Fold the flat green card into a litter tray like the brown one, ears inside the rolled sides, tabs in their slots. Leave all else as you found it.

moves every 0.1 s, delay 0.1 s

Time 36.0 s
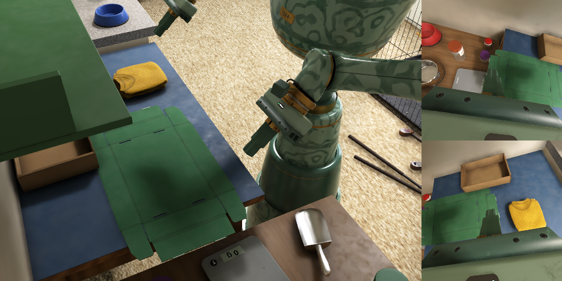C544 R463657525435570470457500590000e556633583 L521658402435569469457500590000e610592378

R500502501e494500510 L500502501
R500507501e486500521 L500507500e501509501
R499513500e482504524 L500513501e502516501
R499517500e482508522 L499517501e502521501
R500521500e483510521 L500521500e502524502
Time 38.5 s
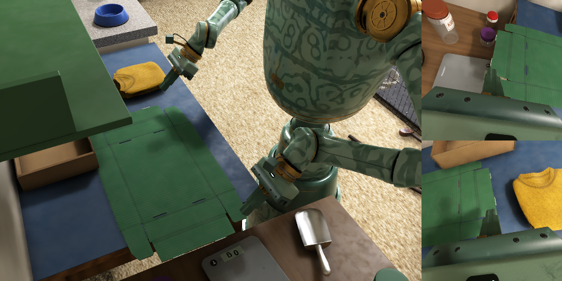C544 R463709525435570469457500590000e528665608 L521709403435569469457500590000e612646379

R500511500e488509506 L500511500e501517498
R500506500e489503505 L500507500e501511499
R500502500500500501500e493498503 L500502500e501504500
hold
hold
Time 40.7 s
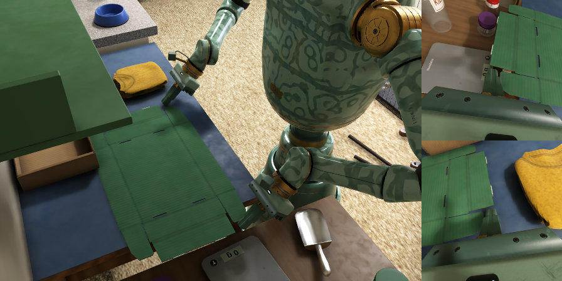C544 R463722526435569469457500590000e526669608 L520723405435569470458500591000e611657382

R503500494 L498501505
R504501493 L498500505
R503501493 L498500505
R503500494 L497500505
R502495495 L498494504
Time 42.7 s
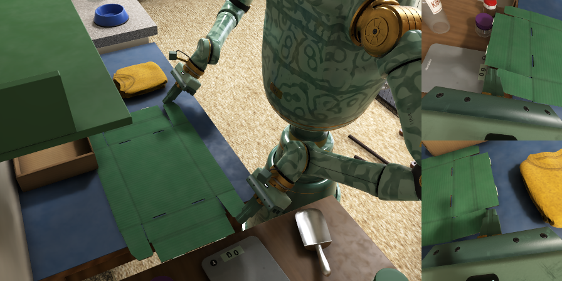C544 R465718522435570470458500591000e526671606 L519720408435569469457501590000e609659383

R506476489 L495476512
R508474484 L493474516
R510476479 L490476521
R512479474 L488478526
R514483469 L485482531
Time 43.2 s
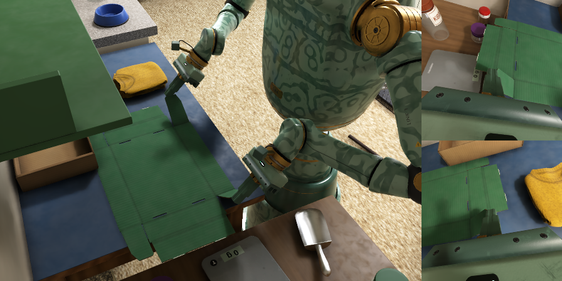C544 R469705514435570470458500591000e526676600 L515707416435569469457501591000e605662385

R515487466 L483486533
R515491468 L484489531
R515496469 L486492531
R515503469 L486499531
R515509469 L485508531
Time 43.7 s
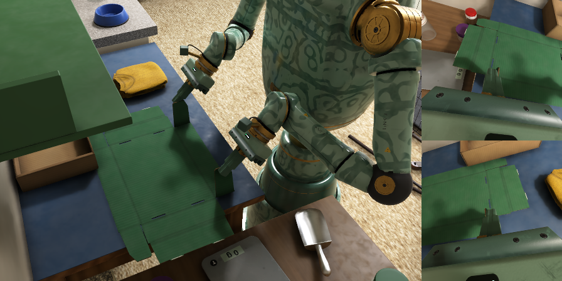C544 R476701499435570470458500591000e528685584 L508702431435569469457500590000e595673395

R514516471 L486516530
R513522474 L488522527
R511527480 L491527521
R508530485 L493530515
R505528491 L496528509
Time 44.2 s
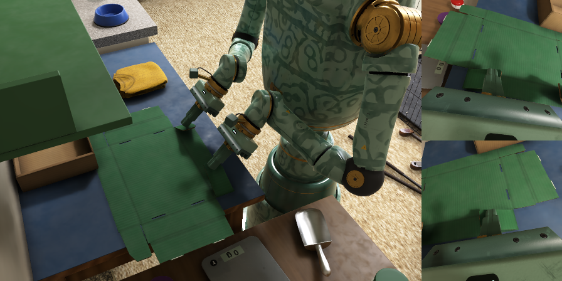C544 R482712485435570470458500591000e531690572 L501713445435569469457501590000e586682408

R503523495 L498522505
R501513498 L499513502
R502505501 L501503501
R499491504 L502489498501501498500
R495473507e504501501 L503472492e501496491
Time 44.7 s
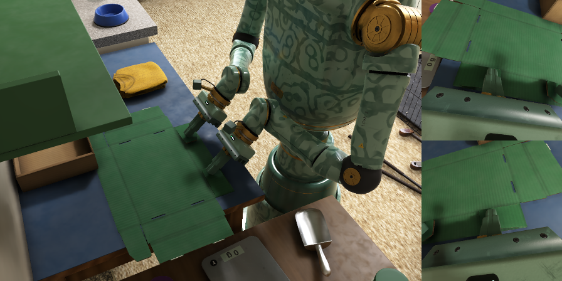C544 R483717484435570469458500591000e532690572 L501718447435569469458500591000e585682410

R490459516 L508459483
R489459526 L513459474
R484466535 L517466465
R480476539 L518475460
R479486536 L515486462
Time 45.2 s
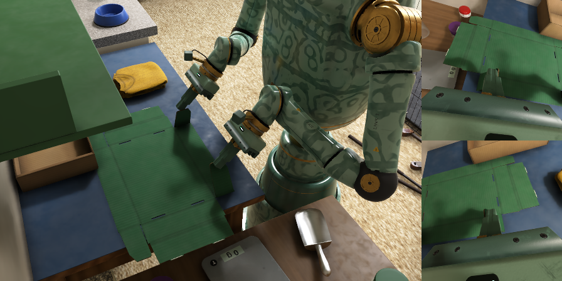C544 R476699498435570469457500590000e529687581 L508700432435570470458500591000e593675397

R478495528 L507495465
R469502518 L493502464
R457505510500500501500 L481505460500499501500
R450507506e475489504 L473506458
R450507504 L471506460500500501500
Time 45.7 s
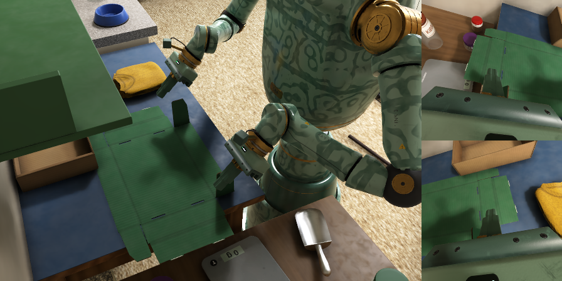C544 R457700507435570469457500590000e519679590 L502701412435569469458500591000e596663385

R452508501 L470507462
R452510498499501500500 L468509464
R452512495 L465512466500500499500
R453513493500500499500 L464513469
R453514491501500498500e476496475 L464513471501500499500
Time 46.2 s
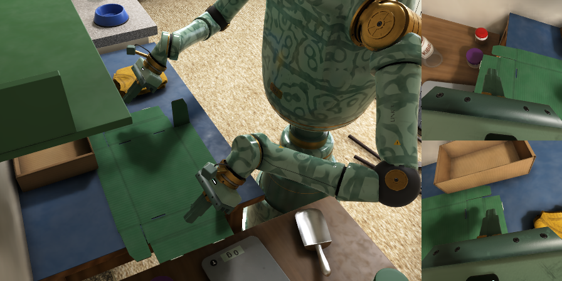C544 R431706506435570470458501591000e505675584 L484706393435570469458501591000e587659383

R454515490e477496472 L464514471501500499500
R456517489501500499500e478494471 L464517472501500498500
R461520490501500499500e480492471 L467520476
R472522492e486495475 L475522484
R485522494e493498482 L486522492
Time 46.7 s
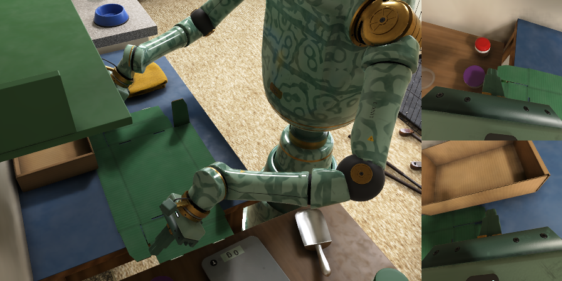C544 R411715501437572471458500591000e495673572 L468715380437572470458500591000e574659386

R495518496500499500500e498501489 L494518498
R499512498 L499512500
R501509500 L501509501
R501508500 L501508501
L500505501
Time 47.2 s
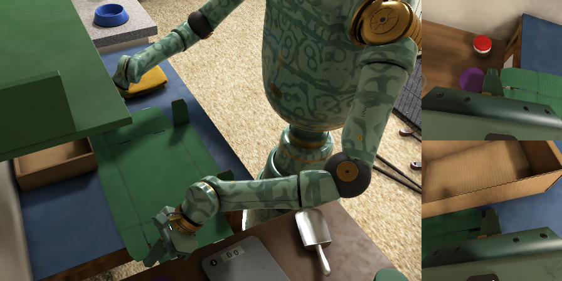C544 R408722500437572470457501590000e494672567 L465723378437572470458500591000e569661390

hold
hold
hold
R502502498501501499500 L498501502
R503500496 L496503503500501500500
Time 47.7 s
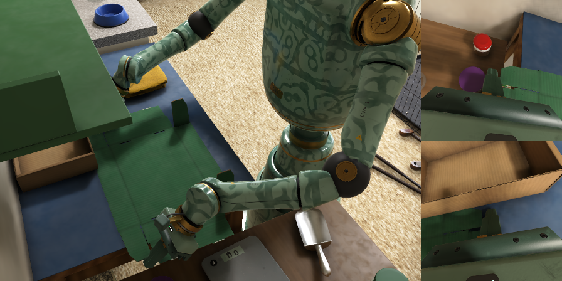C544 R408722500437572470458500591000e494672567 L465724379437572470458500591000e569662391

R504500494 L494502505
R505501493 L494500505
R504501493 L496500505
R504500494 L497499505
R503495495 L499494504
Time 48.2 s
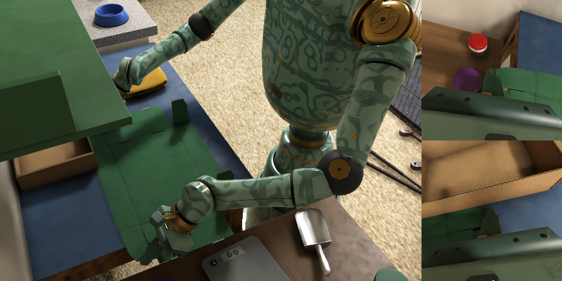C544 R409722497437572472459500591000e494673565 L462724381437572471459501591000e566662393

R502488496 L499487503
R503479494 L498480506501501500500
R504475492 L496475509
R505474488 L494473512
R505477487 L494477513
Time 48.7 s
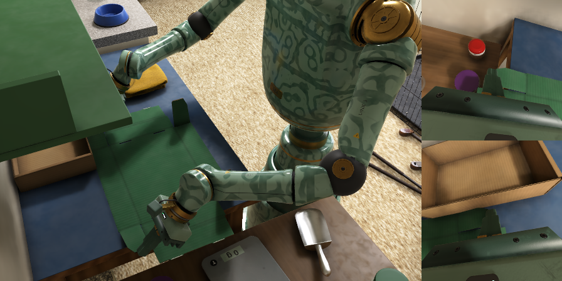C544 R410712495437572472459499591000e493672565 L461714383437572470459501591000e566659390

R502496495 L498497505
R498517505 L502517495
R495523512 L505523489
R495517512 L506516489
R496512509 L505512491
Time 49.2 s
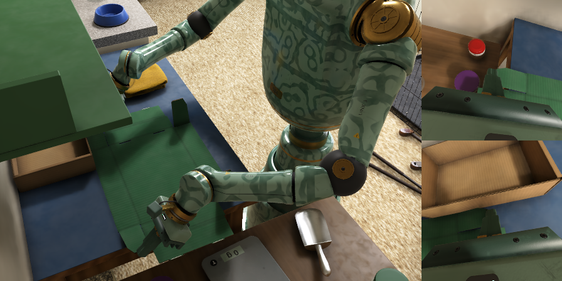C544 R409716498437572471458500591000e493672566 L462719381437572471459500591000e567660390

R500511503 L503512497
R502507497 L499508504
R504501493e504505493 L496501508
R504490492 L496490508
R504482493 L497481508
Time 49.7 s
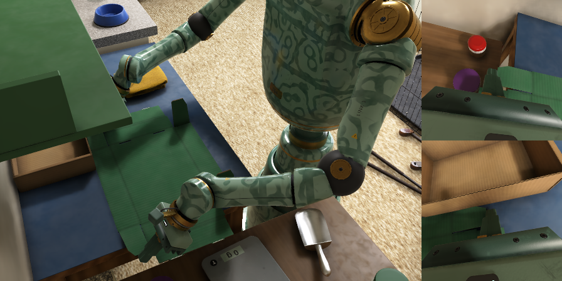C544 R410718496437572472458500591000e494673565 L462721382437572471459500591000e566661391

R505476489 L496476512
R507474485 L494475516
R509475479 L491475521
R512478474 L488477525
R514483469 L486482530
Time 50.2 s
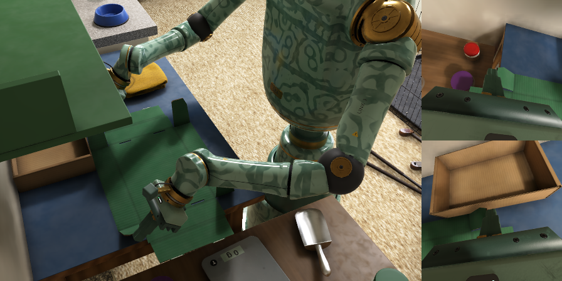C544 R414705489437572472459500591000e493672561 L459707390437572471459500591000e564659391

R515487466 L484487533
R514490468 L484488532
R515496469 L486491531
R515503469 L487499532
R514509469 L486508532
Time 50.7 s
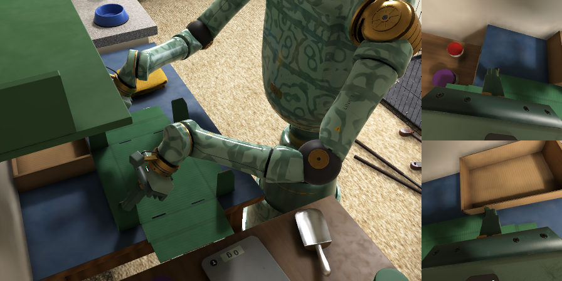C544 R421702471437572471458500591000e494673548 L451703407437572471459500591000e554660399

R514516471 L486516529
R512521474e510503478 L488522526
R510527480 L491527521
R508530485 L494529516
R505528492 L497528510
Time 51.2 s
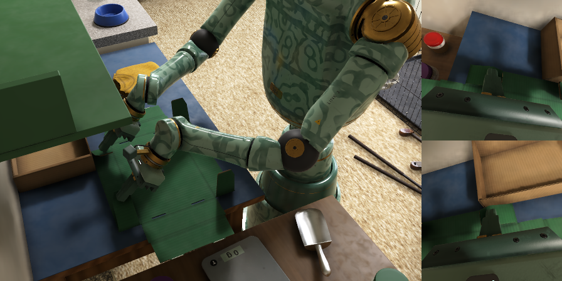C544 R427714459437572471458500591000e498674537 L445715420437572471459500591000e547664411

R503522496 L498523505
R502512498 L500513502
R502505500 L501502501
R500490502 L502488498
R498473507 L503471491
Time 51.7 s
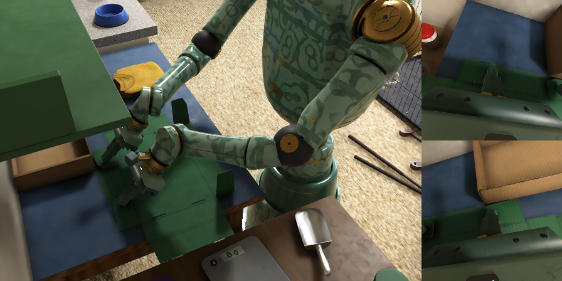C544 R427718458437572471458500591000e498674537 L445719421436572471459500591000e547665413

R493459516 L508458483
R489459527 L514458475
R484466535 L517466465
R482475540 L518475460
R485487538 L519486464
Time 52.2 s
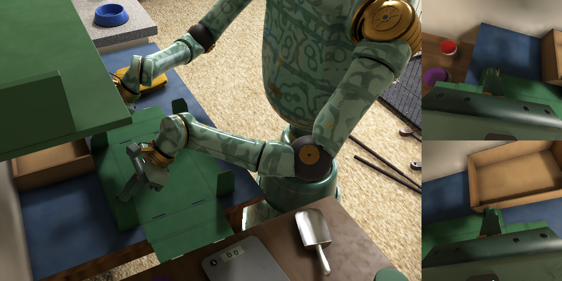C544 R421699472437572471458500591000e494673549 L451701406436572471459500591000e555659398

R491495536 L521495470
R499502539499500501500e508506534 L529502474499500501500
R505505545499500502500 L538505475499500502500
R511509547499500502500 L543508477499500502500
R513511547 L544511479
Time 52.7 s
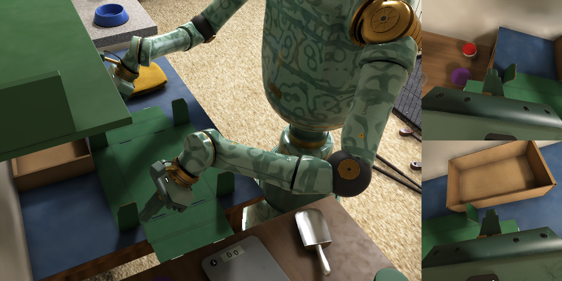C544 R421701495436571470458500591000e498675569 L468701391435570471459500591000e573658386

R516515545501501499500 L544516483500500498500
R518520542502500496500 L544521486502500496500
R521526538503500494500 L542527491503500494500
R521530532504500493500e516498524 L537531495503500493500
R516531521503500494500e513502513 L525530499502500494500
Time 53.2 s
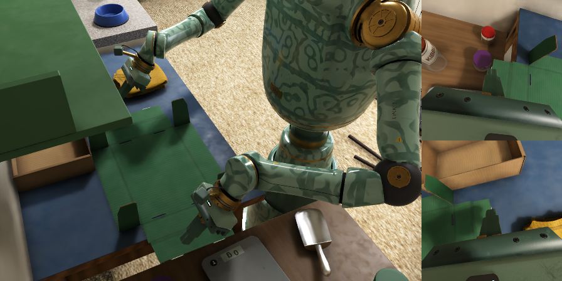C544 R431712516441576473458500591000e506673589 L490714385440576473459500591000e591655380

R509527511 L514527500
R504520504 L505520501501500499500
R501512501 L501512500
R500508500 L500508500
R500508500 L500507500
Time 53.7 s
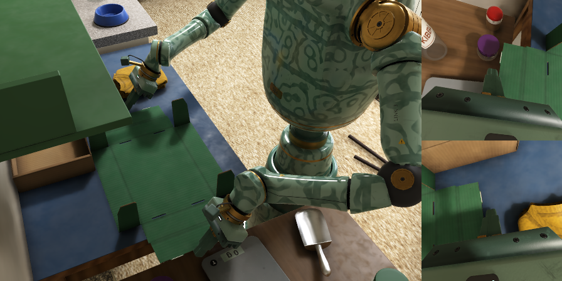C544 R433722519443578474458500591000e509675590 L494723385442578474459500591000e592658381

L500504500
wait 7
L499500500
hold
hold
hold
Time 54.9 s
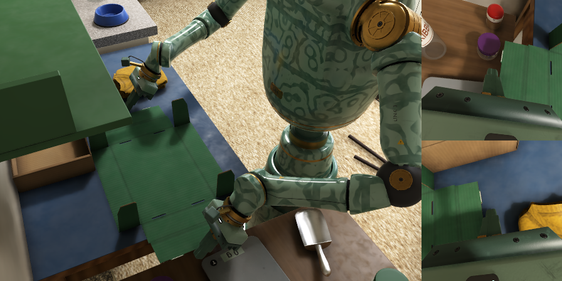C544 R433722519443577474458500591000e509675590 L494724385442577474459500591000e592658382

R501502498 L499500502
R502500496 L498500503
R503500493 L498500505
R504500492 L498500505
R504501493 L499500505
R503500494 L498499504
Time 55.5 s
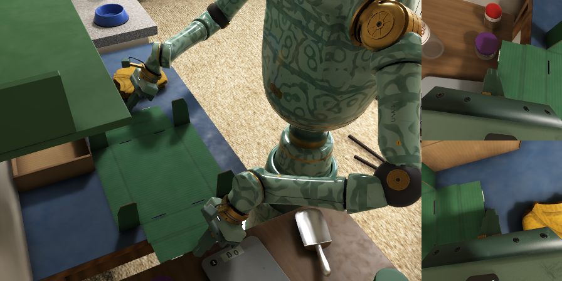C544 R434722516443578474458500591000e509676588 L493725387442578474459500591000e591659383

R502497495 L499496503
R502492496 L499491503
R502485495 L499485505501500500500
R503480494 L498480507
R504476492e497500497 L496477509e499497499
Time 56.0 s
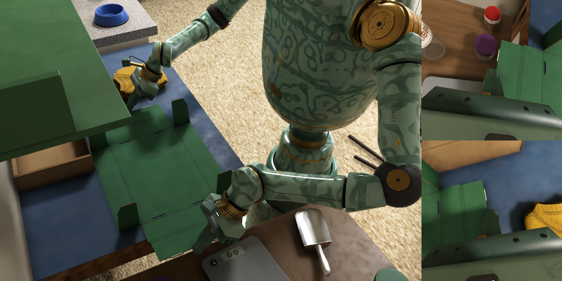C544 R435718515443578475459499591000e508675588 L493720388443578473458501591000e591657381

R505474489 L495475512
R506474485 L494475515
R507477484 L493477516
R505486489 L495487512
R502496495 L497497506
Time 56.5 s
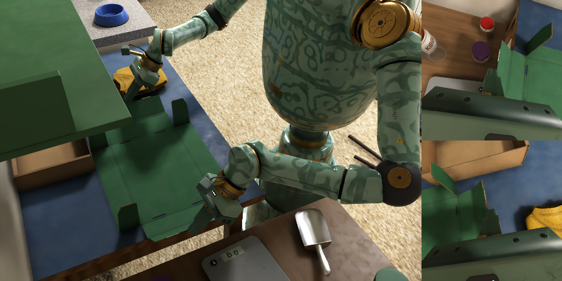C544 R437706510443578475459499591000e506675585 L490708393443578473458501591000e589656381

R499509503 L501510497
R496520509 L504521491
R495527511 L505527490
R496527509 L505528493
R497521508 L505522494
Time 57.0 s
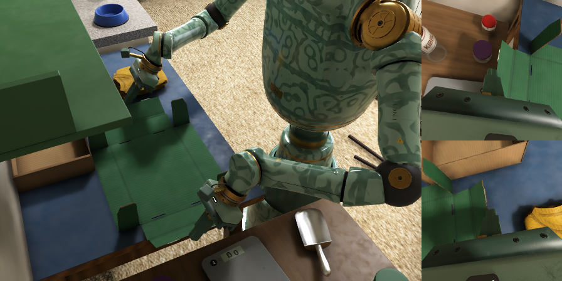C544 R435714514443578475459499591000e508675588 L492716388443578473458501591000e591658382

R498515508e505501504 L504515493
R499510506 L503511495
R500509502 L501509499
R502506497 L499506504
R503501493 L497501507
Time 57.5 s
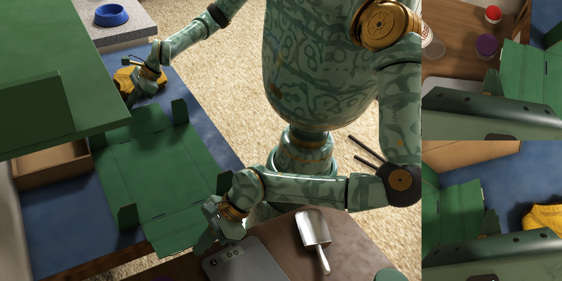C544 R434721517443578474458500591000e509676589 L493723387443578474459500591000e591659383

R503492493 L497493507
R503484494 L497484507
R505477491 L496476510
R506472488 L495472513
R507470484 L493470516
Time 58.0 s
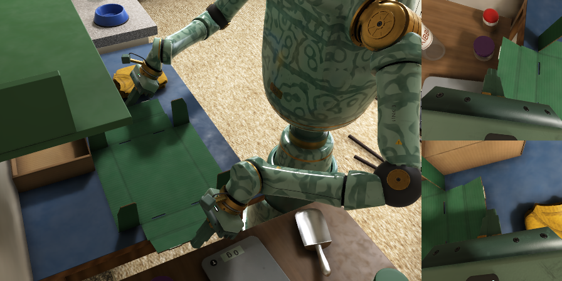C544 R435714514443578475459499591000e508675587 L492716390443578474459501591000e590658382

R508469480e494504484 L491469519
R510470477e495506479 L490471523
R512473474 L489473526
R513477471 L487477530
R515481467 L485481533
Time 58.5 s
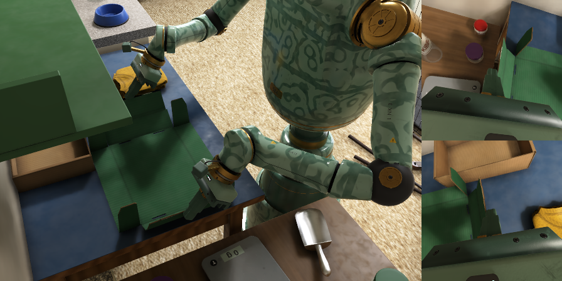C544 R440699503443578474458500591000e504678577 L487701400443578474459500591000e582658383

R516488466 L484488534
R516494467 L485494533
R514499470 L487499530
R510503479 L491503522
R501502499 L500502501
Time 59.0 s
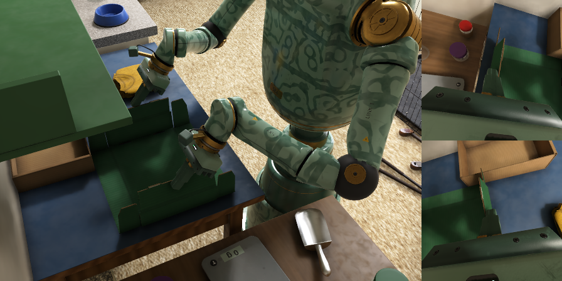C544 R447695487443578474459500591000e504680564 L480697416443578474459500591000e571662390

R491500520e500498517 L509500481
R485503534e500495530 L516503467
R483508538e500492536 L518508462
R483512537e501491536 L517512463
R485512534e502491532 L515512466
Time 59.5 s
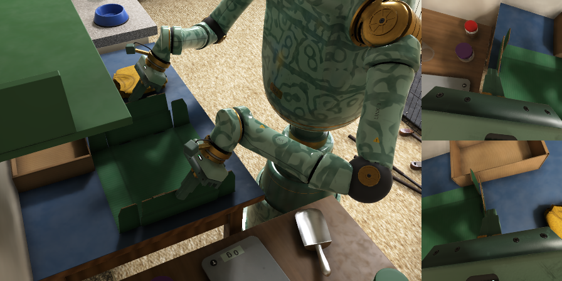C544 R442698499443578474458500591000e504678577 L485700404443578474459500591000e582658383

R486505531e501490527 L514505470
R489497526 L512496475
R494495515 L508495485
R498498505
hold
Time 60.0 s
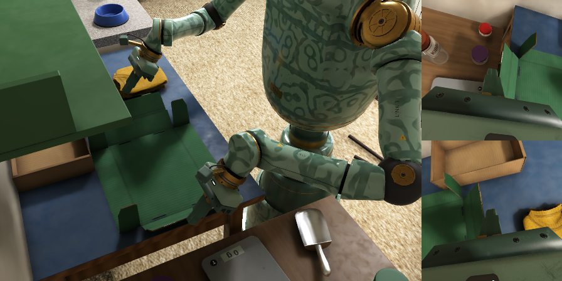C544 R437699511443578474458500591000e504674586 L491701392443578474459500591000e590653379

hold
hold
R501499500
L501500501
hold
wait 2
